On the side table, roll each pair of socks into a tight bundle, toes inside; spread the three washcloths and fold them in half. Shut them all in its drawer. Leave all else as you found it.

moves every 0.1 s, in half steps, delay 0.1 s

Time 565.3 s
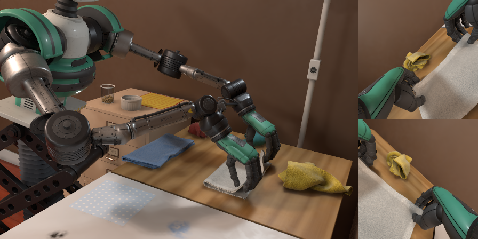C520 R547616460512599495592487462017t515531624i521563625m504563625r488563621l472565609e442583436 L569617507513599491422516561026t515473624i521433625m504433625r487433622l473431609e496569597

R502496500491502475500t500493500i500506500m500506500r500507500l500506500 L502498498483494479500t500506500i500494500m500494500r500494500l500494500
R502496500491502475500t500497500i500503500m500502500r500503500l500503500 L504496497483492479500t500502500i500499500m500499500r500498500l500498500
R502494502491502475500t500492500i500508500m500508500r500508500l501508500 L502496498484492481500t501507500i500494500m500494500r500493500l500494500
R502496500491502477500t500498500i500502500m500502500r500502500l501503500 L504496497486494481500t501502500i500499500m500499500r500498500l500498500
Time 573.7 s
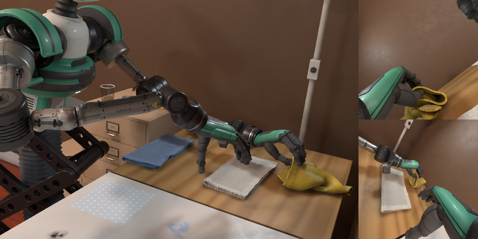C520 R531599453520598507592479533090t515494624i521599625m504599625r487600622l472599605e420565414 L587610482561556444458583538000t516457622i522442625m504445623r487447622l472445609e481589566

L498462500505500505500
L496458501505500505500
L498458500503500505500
L498460500503500504500
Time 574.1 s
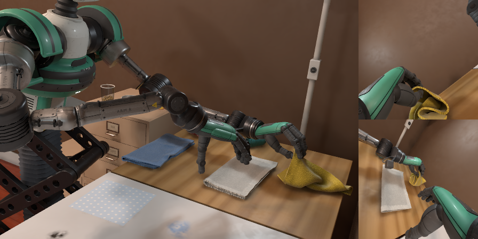C520 R531599453520598507592479533090t515494624i521599625m504599625r487600622l472599605e420565414 L587603482560559446456581540000t516458622i522442625m504445623r487447622l472445609e484588571

L498454498505500505500
L498446498508500507500
L498438500508500507500
L498438500506500507500e530450526
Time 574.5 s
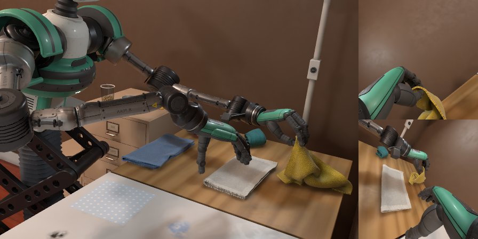C520 R531599453520598507592479533090t515494624i521599625m504599625r487600622l472599605e420565414 L587593482558563448453577542000t516458623i522442625m504445623r487447622l472445609e490581578

L498436498506500507500
L498438498508500507500
L498436500508500507500
L496436499506500507500
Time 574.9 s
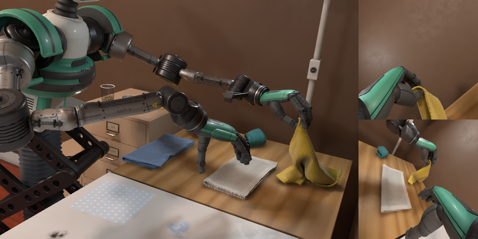C520 R531599453520598507592479533090t515494624i521599625m504599625r487600622l472599605e420566414 L586580482554568451449573546000t516458623i522442625m504445623r487447622l472445609e496569583

L498434498506500507500t501484493
L498434498508502507500
L498434500508500507500
L498436500506500507500
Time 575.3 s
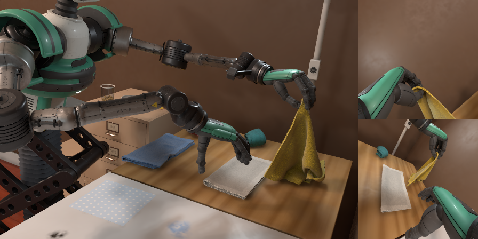C520 R531599453520598507592479533090t515494624i521599625m504599625r487600622l472599605e420566414 L585565481550574455445567550000t516458623i522442625m504445623r487447622l472445609e501553585

L496438499506500507500
L494442499506500507500
L492444502508500507500
L493444504508500507500e498454492
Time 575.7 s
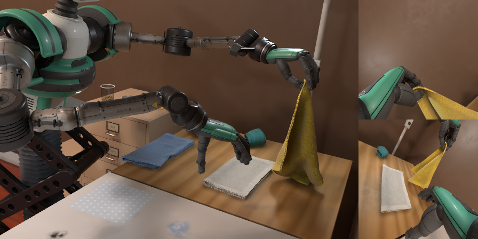C520 R531599453520598507592479533090t515494624i521599625m504599625r487600622l472599605e420566414 L584553481546578458442562552000t516458623i522442625m504445623r487447622l472445609e501543583

L492444502506500507500e496456491
L490444502506500507500
L490444502508498507500
L493444504508498507500
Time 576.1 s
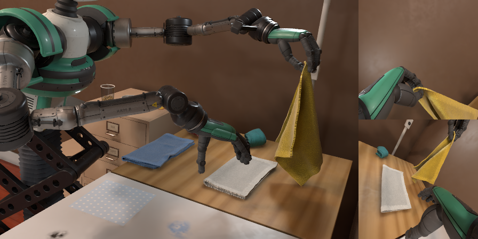C520 R531599453520598507592479533090t515494624i521599625m504599625r487600622l472599605e420565414 L582543482542582461439557555000t516458623i522442625m504445623r487447622l472445609e500536582

L492444502506500507500
L492444502506500507500
L486454503508500507500
L481472508508500507500
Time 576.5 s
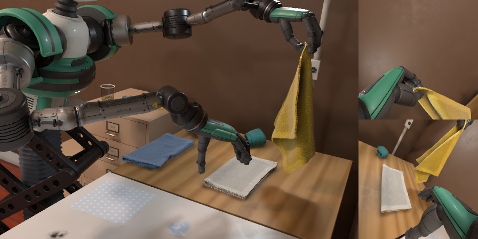C520 R531599453520598507592479533090t515494624i521599625m504599625r487600622l472599605e420565414 L580530482537586466436550558000t516458623i522442625m504445623r487447622l472445609e498528576

L478486511506500507500
L476492511506500507500
L475492509506500507500
L475490509506500507500
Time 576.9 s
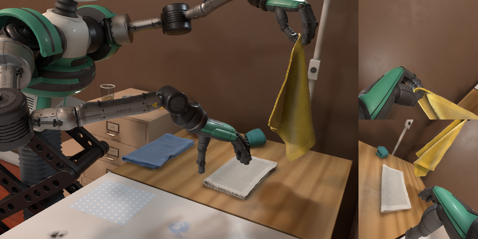C520 R531599453520598507592479533090t515494624i521599625m504599625r487600622l472599605e420565414 L575527484533590470434544560000t516458623i522442625m504445623r487447622l472445609e498526578

L481492508505500505500
L491496504
Li498511496
hold
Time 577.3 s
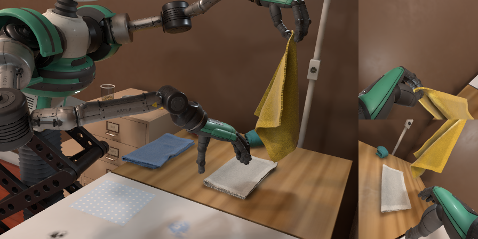C520 R531599453520598507592479533090t515494624i521599625m504599625r487600622l472599605e420565414 L572526486530591473432541561000t516458623i522442625m504445623r487447622l472445609e498525579

hold
L498498500
hold
hold
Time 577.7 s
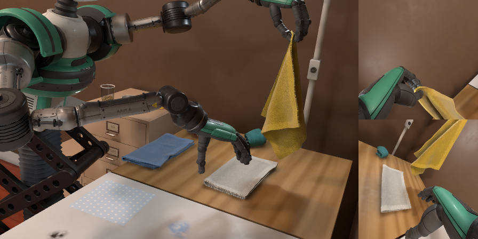C520 R531599453520598507592479533090t515494624i521599625m504599625r487600622l472599605e420565414 L572526486530591473432541561000t515458623i520442625m504446623r487447622l472445609e498525579

hold
hold
hold
hold
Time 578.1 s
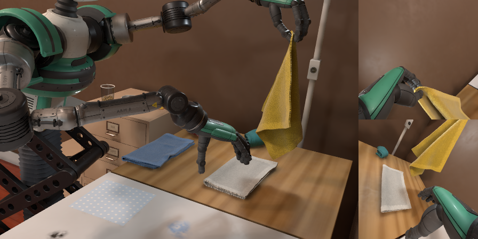C520 R531599453520598507592479533090t515494624i521599625m504599625r487600622l472599605e420565414 L572526486530591473432541561000t515458623i520442625m504446623r487447622l472445609e498525579

hold
B501500500
B507498498
B515496495
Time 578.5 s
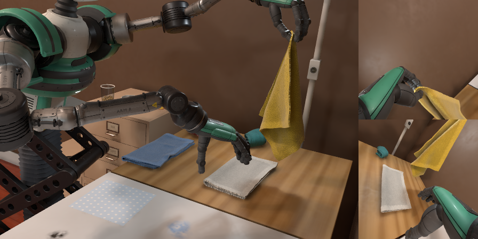C520 R531599452520598507592479533090t515494624i521599625m504599625r487600622l472599605e421565413 L572526486530591473432541561000t515458623i520442625m504446623r487447622l472445609e499525578

B522494492
B524493492
B522494493
B514496495
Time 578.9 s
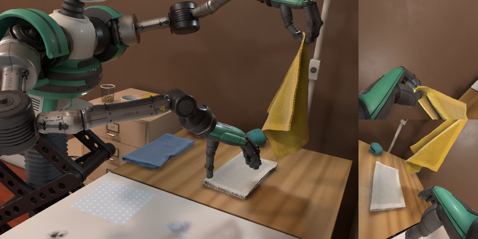C520 R537599446520598507593479531090t515494624i521599625m504599625r487600622l472599605e425565409 L578526478530591472433541563000t515458623i520442625m504446623r487447622l472445609e506525573

hold
hold
hold
hold
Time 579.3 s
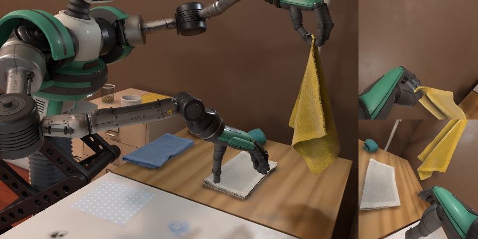C520 R539599443520598507593479530090t515494624i521599625m504599625r487600622l472599605e427565407 L580525475530591472434541563000t515458623i520442625m504446623r487447622l472445609e510525570

hold
hold
hold
hold
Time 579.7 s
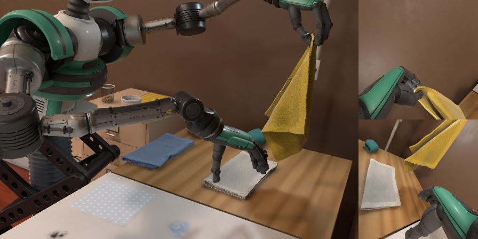C520 R539599442520598507593479530090t515494624i521599625m504599625r487600622l472599605e427565407 L581526474529591472434541563000t515458623i520442625m504446623r487447622l472445609e510525570

hold
L500500500
hold
hold
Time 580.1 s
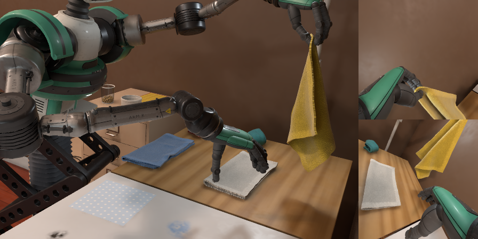C520 R539599443520598507593479530090t515494624i521599625m504599625r487600622l472599605e427565407 L581526475529591472434541563000t515458623i520442625m504446623r487447622l472445609e510525570

R499500506500498500500
R501508531499488502500t500499500i500501500m500501500r500501500l500501499
R505516556495478505500t500498500i500502500m500502500r500502500l500502499
R508518568496474507500
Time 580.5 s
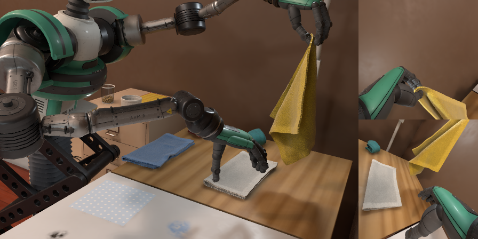C520 R539600447518598507591480536091t515494624i521600625m504600625r487600622l472599605e431567409 L581526475529591472434541563000t515458623i520442625m504446623r487447622l472445609e510525570

R507518570496472507500t500498500i500501500m500502500r500502500
R505518573496472507500i500501500l500501500
R505518571496472507500t500499500i500502500m500502500r500502500
R507518570496472507500t500499500l500501499
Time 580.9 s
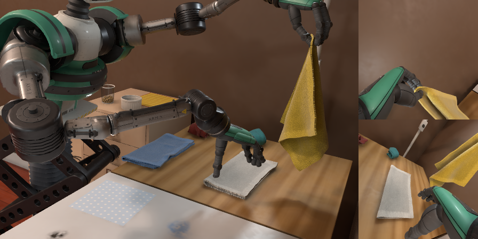C520 R540605462511599507583487555096t515491624i521602625m504602625r487602622l472601604e440570414 L581526475529591472434541563000t515458623i520442625m504446623r487447622l472445609e510525570

R509518570496472507500m500502500l500502499
R515520564495476505500
R522520558495478505500r500501500
R523520554493478506500e551498541
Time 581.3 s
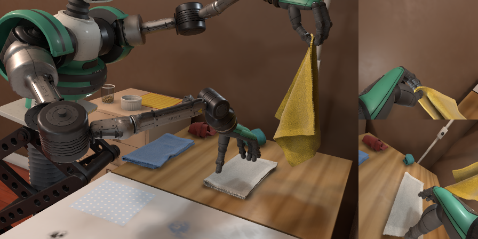C520 R542609475506600505572492569096t515490624i521602625m504604625r487604622l472602604e448572420 L581526475529591472434541563000t515458623i520442625m504446623r487447622l472445609e510525570

R525520554493478504500t500499500i500502499e550496544
R525520554495480503500e549498548
R522520550495480503500l500501500
R514520532
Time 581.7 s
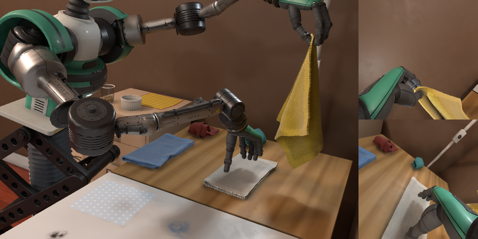C520 R548613487501600501560498580096t515489624i521600626m504604625r487604622l472603603e459572430 L581526475529591472434541563000t515458623i520442625m504446623r487447622l472445609e510525570

R505524511498496500500
R500526500
R498524499
R498516499
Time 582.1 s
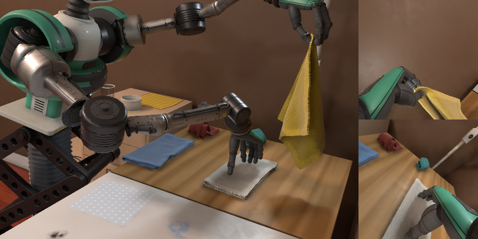C520 R549619490500600499556500583096t515490624i521600626m504604625r487604622l472601604e463573435 L581526475529591472434541563000t515458623i520442625m504446623r487447622l472445609e510525570

hold
R500502500i500505498
Ri500506498
Ri500507498
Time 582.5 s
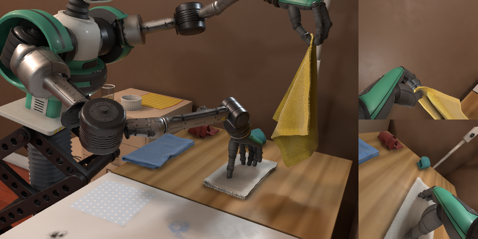C520 R549620490500600500556500583096t515489623i521600626m504604625r487604622l472601604e462574435 L581526475529591472434541563000t515458623i520442625m504446623r487447622l472445609e510525570

R491502504t501500500
R477502514i500505498
R465502519500498500500m500500501
R462500521
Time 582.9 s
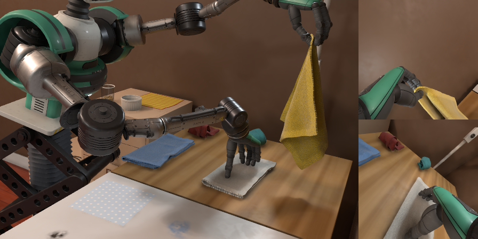C520 R547620492501600500556500583096t515490624i521606624m504605625r487604622l472602604e460575433 L581526475529591472434541563000t515458623i520442625m504446623r487447622l472445609e510525570

R462500521i501501500m501500501
R462502521500498502500i501500500
R462502521i500497501
R461502519
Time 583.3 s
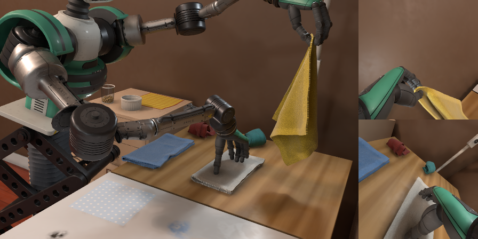C520 R539620497501600500555499584096t515490624i521607624m504605626r487604622l472602604e457576430 L581526475529591472434541563000t515458623i520442625m504446623r487447622l472445609e510525570

R462502521i500497501m501499500
R462502521500498502500i500498501e489498488
R462502521i500498501
R462502521
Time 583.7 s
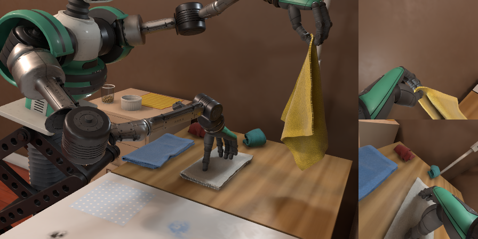C520 R532620501501600500554499584096t515489623i521605624m504604626r487604622l472602604e455577428 L581526475529591472434541563000t515458623i520442625m504446623r487447622l472445609e510525570

R460502522498498500500
R462502521
R462502521500498502500t501500499m500500499
R461502519500498502500
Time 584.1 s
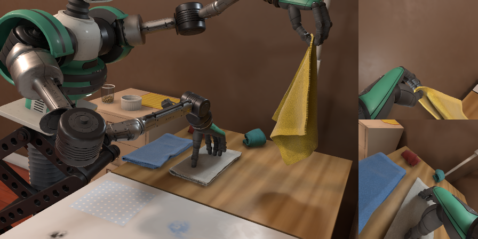C520 R523620506501600500553500585096t515489623i521604625m504604626r487604622l472602604e452578426 L581526475529591472434541563000t515458623i520442625m504446623r487447622l472445609e510525570

R471502515
R485500508t501501500
Rt501502501
Rt501504501m500499501
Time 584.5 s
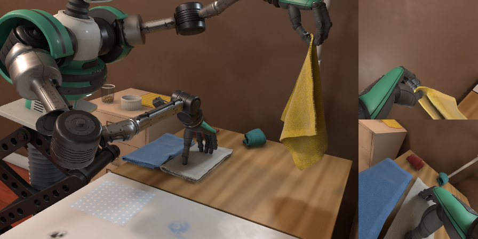C520 R519620508501600500553500585096t516490623i521604625m504605625r487604622l472602604e451578426 L581526475529591472434541563000t515458623i520442625m504446623r487447622l472445609e510525570

hold
R498496500
R500472498t500502500
R502446491500502500500t499504501i500496501m500496500r500497500l500499501
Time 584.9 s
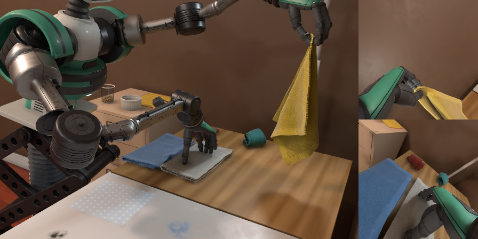C520 R518620508500600500553500585096t516493623i521604625m504604625r487604622l472602604e451578426 L581526475529591472434541563000t515458623i520442625m504446623r487447622l472445609e510525570

R500440473507512494500t499500501i500497500
R495450454514522488500t499502501i500499500m500498500r500499500l500498501
R494456442519528485500i500499500r500496500l500497501
R494458440519528485500t500508501m500499500r500494500l500496502
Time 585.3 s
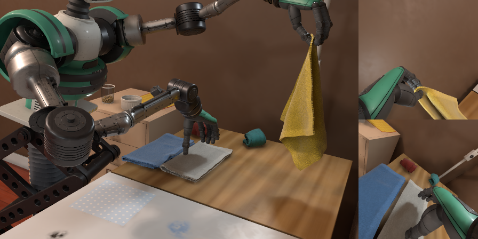C520 R518609503505600505560493580091t515494624i521600625m504601625r487602622l472600604e446575420 L581526475529591472434541563000t515458623i520442625m504446623r487447622l472445609e510525570

R494458442517528486500t500501500i500498500m500498500r500499500l500502499
R494460448517526486500t500502500i500496500m500495500r500496500l500499501
R496476468510516491500m500495500
Ri501500500m500499500
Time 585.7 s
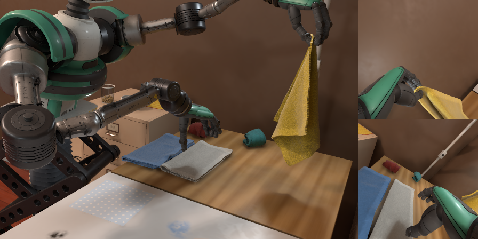C520 R518600491518597515573476564084t515499625i521598626m504599625r487598622l472599605e431572411 L581526475529591472434541563000t515458623i520442625m504446623r487447622l472445609e510525570

Rt500510501i500496501m500498500l500498501
R500500502500500500500t500500499i500499500
Rt500503500i500498500
Rt500510500i500494500m500495500
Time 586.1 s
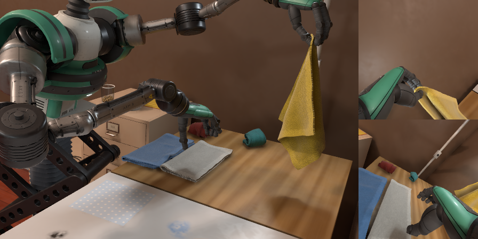C520 R518599490520597517574474562076t515503625i521594626m504595625r487595622l472596607e429572410 L581526475529591472434541563000t515458623i520442625m504446623r487447622l472445609e510525570

Rt500497500i500500499m500499500
Rm500501500
hold
hold
